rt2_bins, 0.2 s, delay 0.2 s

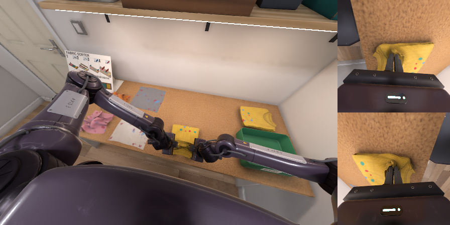R 375 -61 40, 33 22 -92, -94 -2 -34, 3. L 368 54 41, 33 -22 -92, 94 9 32, 3. Base. Camera 126 18 710, 57 15 -81, 26 -97 0

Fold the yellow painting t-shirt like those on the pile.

0 126 128 128 128 136 130 204 126 128 128 128 137 126 206 128 128 128
